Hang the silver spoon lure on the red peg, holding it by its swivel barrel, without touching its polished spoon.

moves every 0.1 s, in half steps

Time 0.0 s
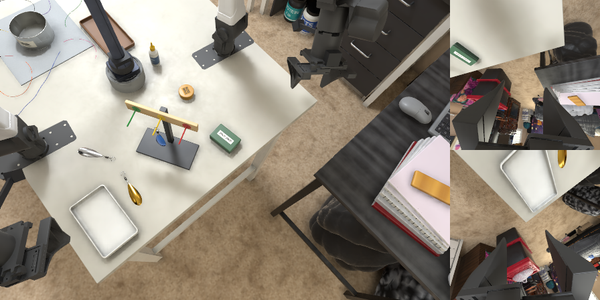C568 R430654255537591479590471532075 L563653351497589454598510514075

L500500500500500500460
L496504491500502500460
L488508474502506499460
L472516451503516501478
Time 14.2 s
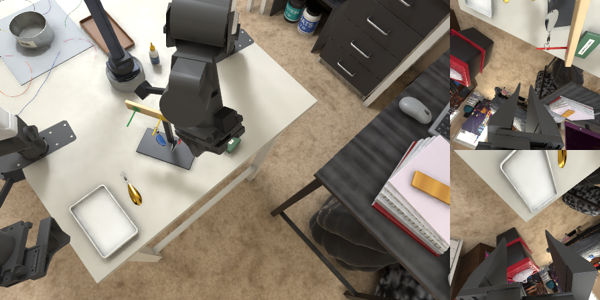C568 R430654255537591479590471532075 L501632298518591462561520576018

hold
hold
hold
hold
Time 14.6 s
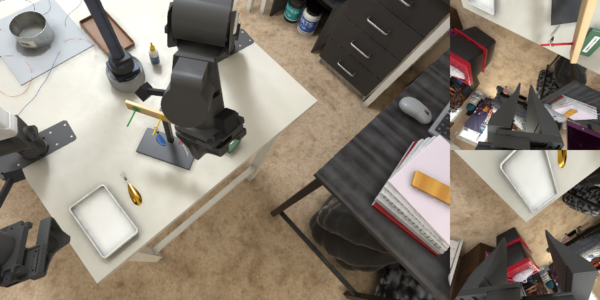C568 R430654255537591479590471532075 L502632297518590460562521576018

hold
hold
hold
hold
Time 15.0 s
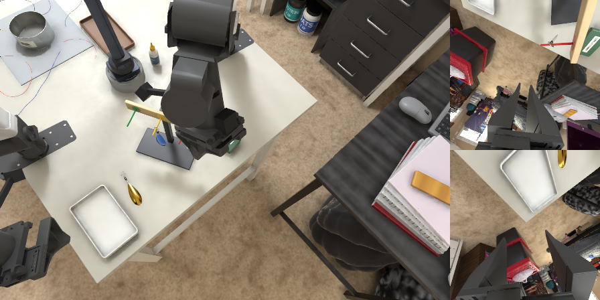C568 R430654255537591479590471532075 L502632296518590460562521576018

hold
hold
hold
hold
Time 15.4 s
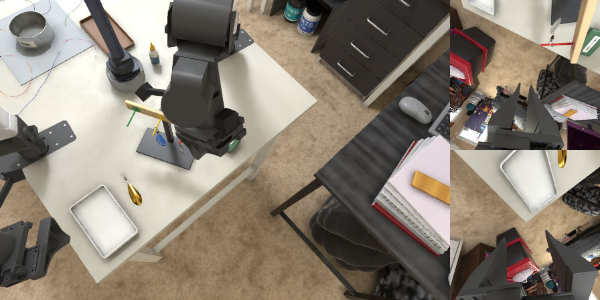C568 R430654255537591479590471532075 L502632296518590460562521576018

hold
hold
hold
hold
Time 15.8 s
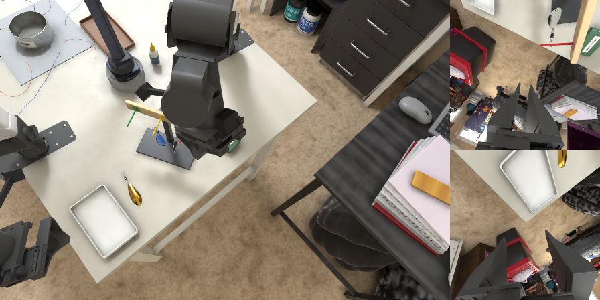C568 R430654255537591479590471532075 L502632296518590460562521576018

hold
hold
hold
hold
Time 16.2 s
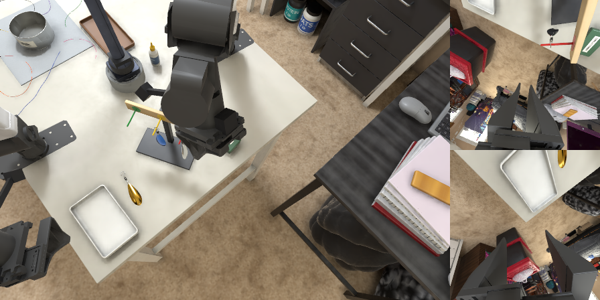C568 R430654255537591479590471532075 L502632296518590460562521576018

hold
hold
hold
hold
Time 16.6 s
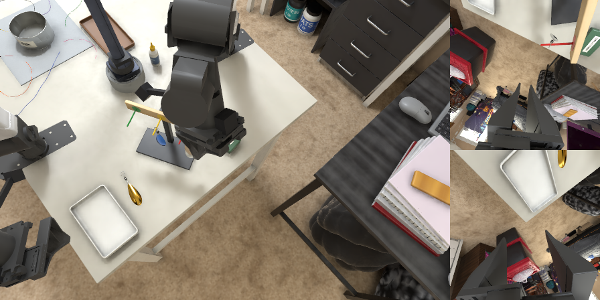C568 R430654255537591479590471532075 L502632296518590460562521576018

hold
hold
hold
hold
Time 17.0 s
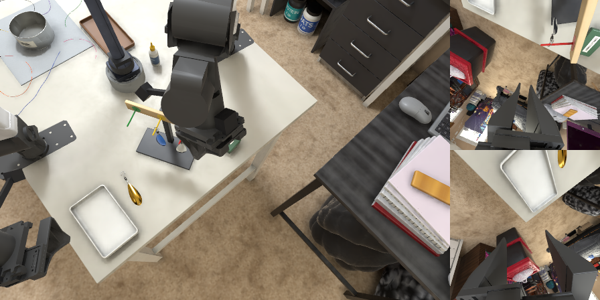C568 R430654255537591479590471532075 L502632296518590460562521576018

hold
hold
hold
hold
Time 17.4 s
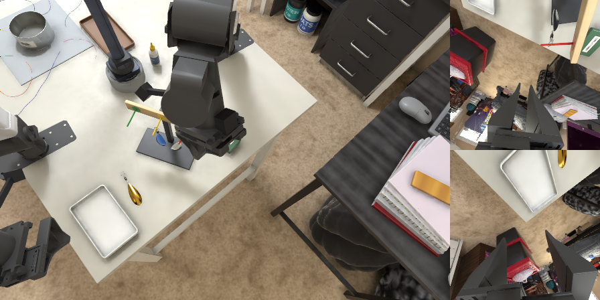C568 R430654255537591479590471532075 L502632296518590460562521576018

hold
hold
hold
hold
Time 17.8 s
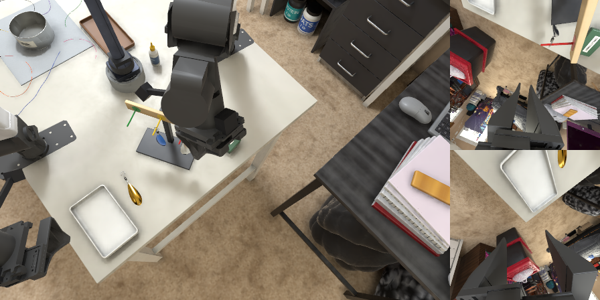C568 R430654255537591479590471532075 L502632296518590460562521576018

hold
hold
hold
hold
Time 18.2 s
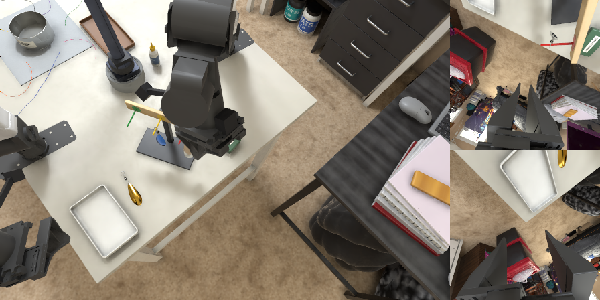C568 R430654255537591479590471532075 L502632296518590460562521576018

hold
hold
hold
hold
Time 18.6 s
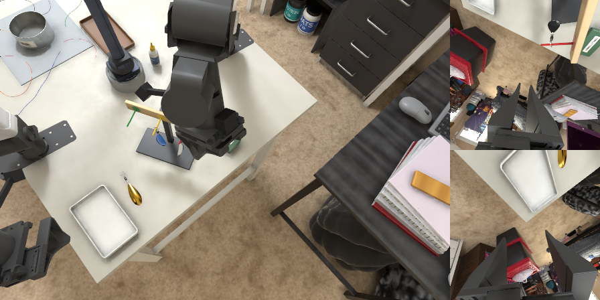C568 R430654255537591479590471532075 L502632296518590460562521576018

hold
hold
hold
hold
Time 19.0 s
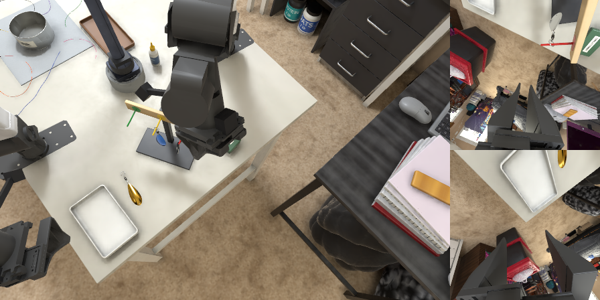C568 R430654255537591479590471532075 L502632296518590460562521576018

hold
hold
hold
hold
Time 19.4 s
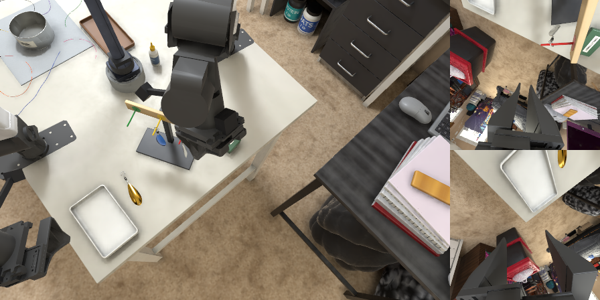C568 R430654255537591479590471532075 L502632296518590460562521576018

hold
hold
hold
hold
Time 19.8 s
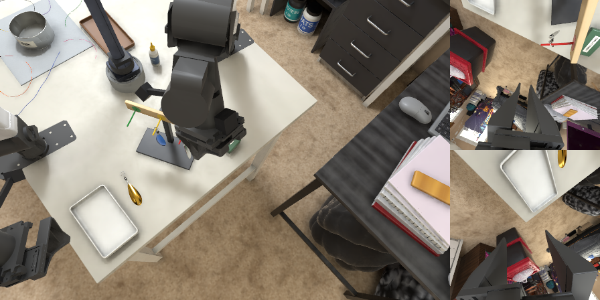C568 R430654255537591479590471532075 L502632296518590460562521576018

hold
hold
hold
hold
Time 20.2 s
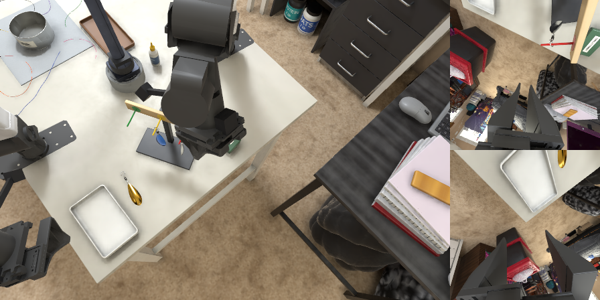C568 R430654255537591479590471532075 L502632296518590460562521576018

hold
hold
hold
hold
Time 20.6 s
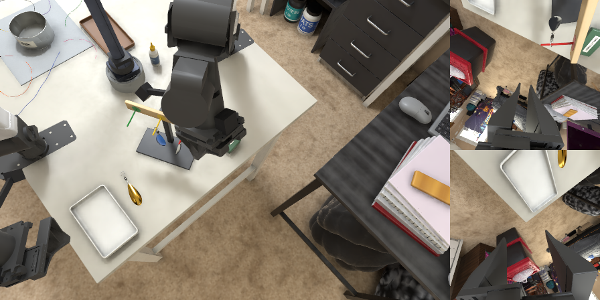C568 R430654255537591479590471532075 L502632296518590460562521576018

hold
hold
hold
hold
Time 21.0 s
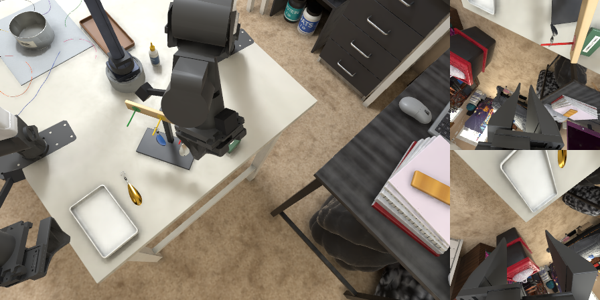C568 R430654255537591479590471532075 L502632296518590460562521576018

hold
hold
hold
hold
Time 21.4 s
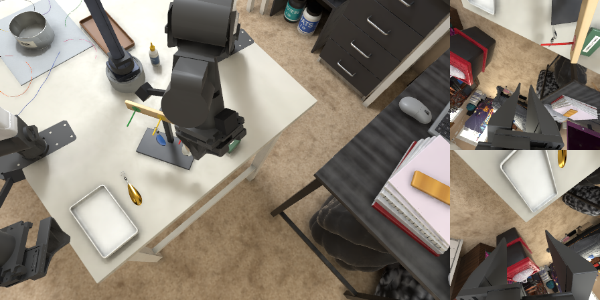C568 R430654255537591479590471532075 L502632296518590460562521576018

hold
hold
hold
hold
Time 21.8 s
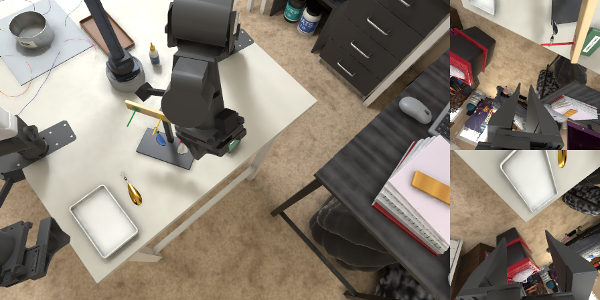C568 R430654255537591479590471532075 L502632296518590460562521576018

hold
hold
hold
hold
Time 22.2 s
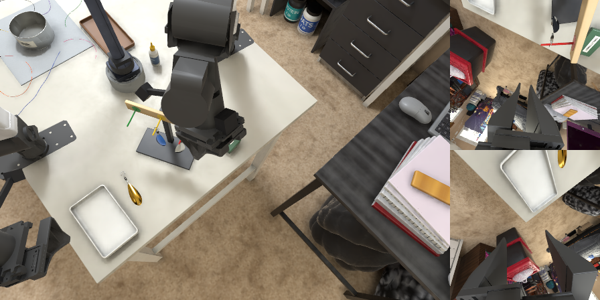C568 R430654255537591479590471532075 L502632296518590460562521576018

hold
hold
hold
hold
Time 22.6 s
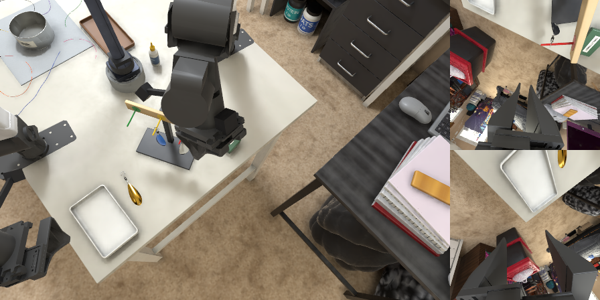C568 R430654255537591479590471532075 L502632296518590460562521576018

hold
hold
hold
hold
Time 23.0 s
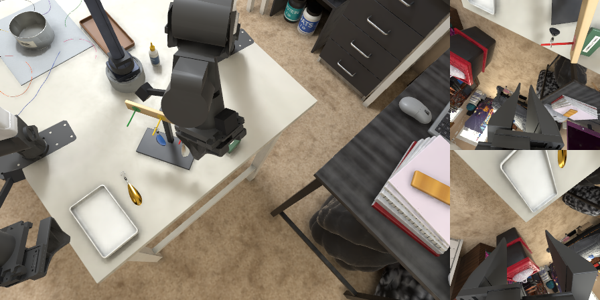C568 R430654255537591479590471532075 L502632296518590460562521576018

hold
hold
hold
hold
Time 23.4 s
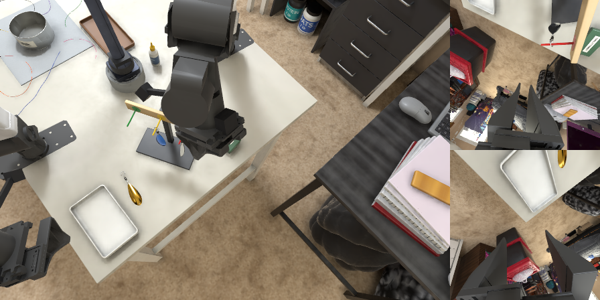C568 R430654255537591479590471532075 L502632296518590460562521576018

hold
hold
hold
hold
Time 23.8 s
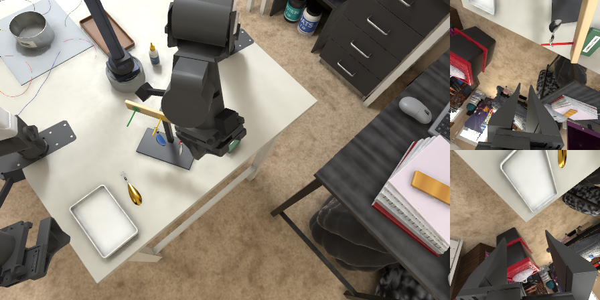C568 R430654255537591479590471532075 L502632296518590460562521576018

hold
hold
hold
hold
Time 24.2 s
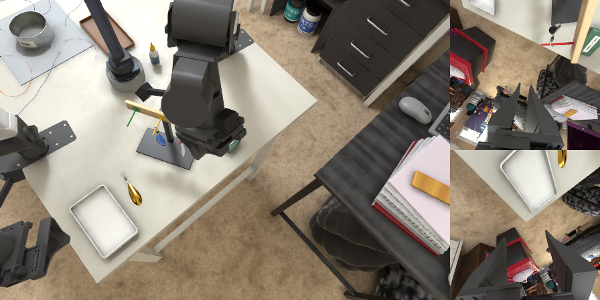C568 R430654255537591479590471532075 L502632296518590460562521576018

hold
hold
hold
hold
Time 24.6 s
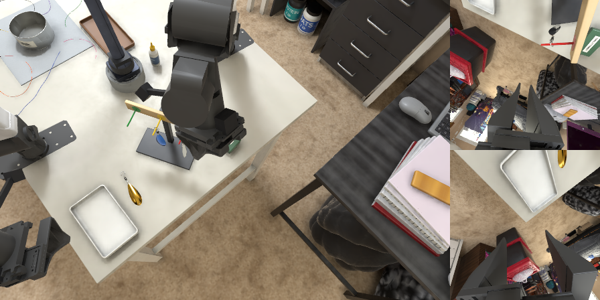C568 R430654255537591479590471532075 L502632296518590460562521576018

hold
hold
hold
hold
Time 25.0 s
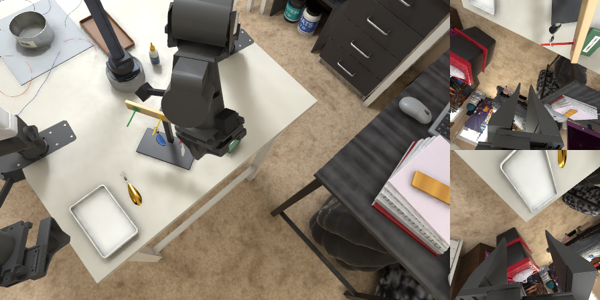C568 R430654255537591479590471532075 L502632296518590460562521576018

hold
hold
hold
hold
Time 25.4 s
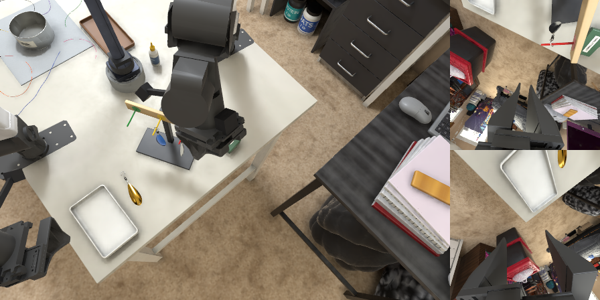C568 R430654255537591479590471532075 L502632296518590460562521576018

hold
hold
hold
hold
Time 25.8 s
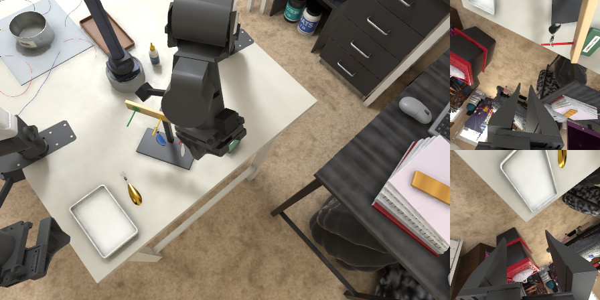C568 R430654255537591479590471532075 L502632296518590460562521576018

hold
hold
hold
hold
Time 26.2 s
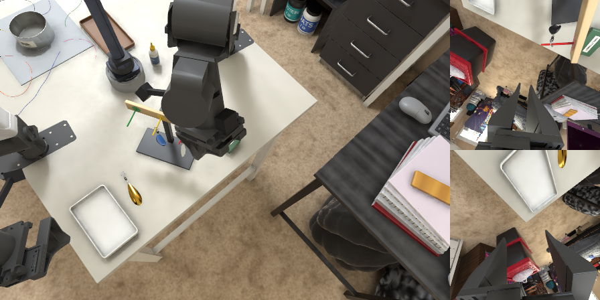C568 R430654255537591479590471532075 L502632296518590460562521576018

hold
hold
hold
hold
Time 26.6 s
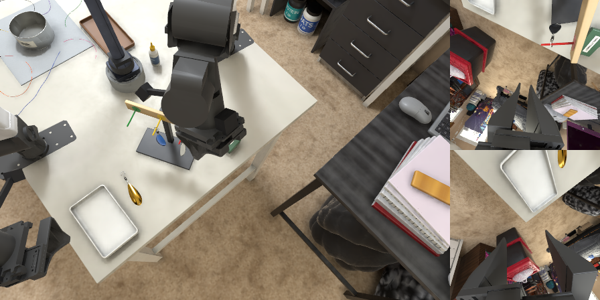C568 R430654255537591479590471532075 L502632296518590460562521576018

hold
hold
hold
hold
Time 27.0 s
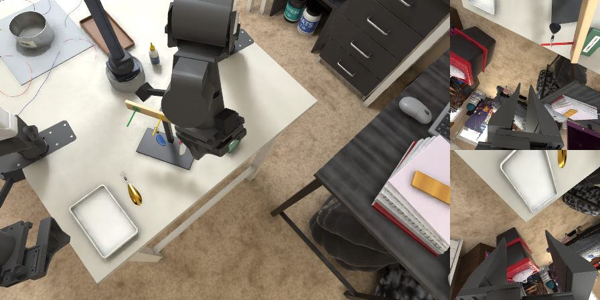C568 R430654255537591479590471532075 L502632296518590460562521576018

hold
hold
hold
hold
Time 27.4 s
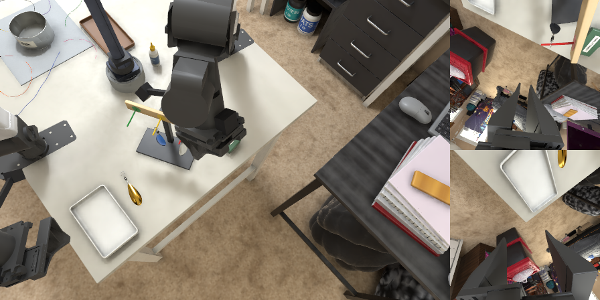C568 R430654255537591479590471532075 L502632296518590460562521576018

hold
hold
hold
hold
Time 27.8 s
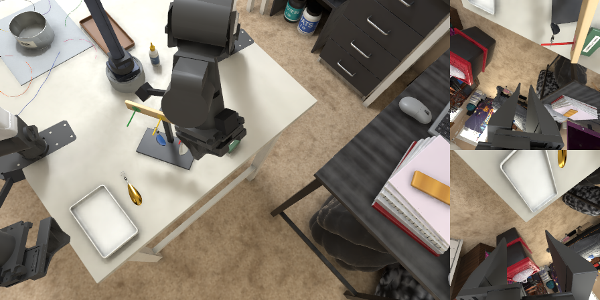C568 R430654255537591479590471532075 L502632296518590460562521576018

hold
hold
hold
hold
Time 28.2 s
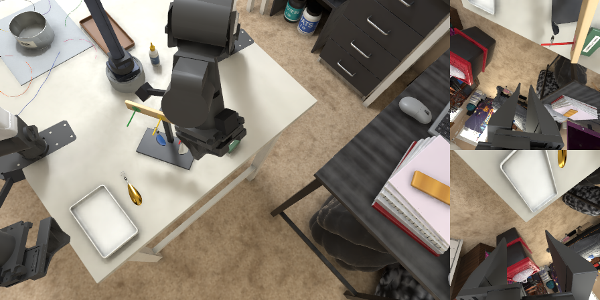C568 R430654255537591479590471532075 L502632296518590460562521576018

hold
hold
hold
hold
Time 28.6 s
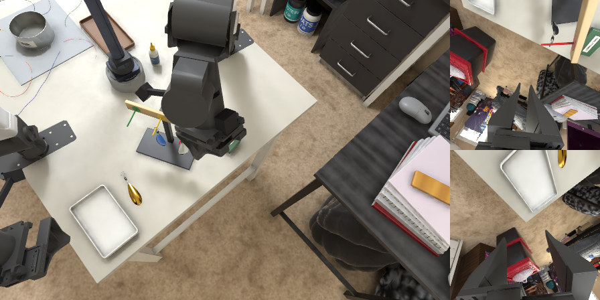C568 R430654255537591479590471532075 L502632296518590460562521576018

hold
hold
hold
hold
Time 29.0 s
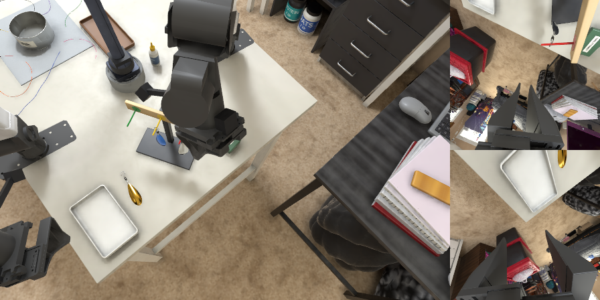C568 R430654255537591479590471532075 L502632296518590460562521576018

hold
hold
hold
hold
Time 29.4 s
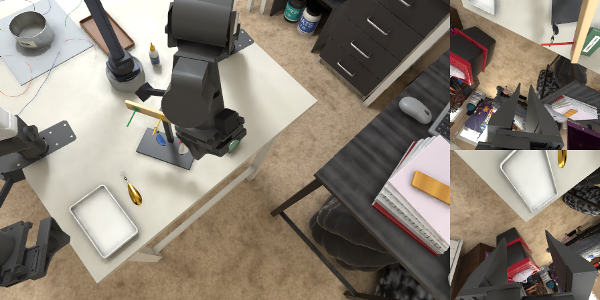C568 R430654255537591479590471532075 L502632296518590460562521576018

done
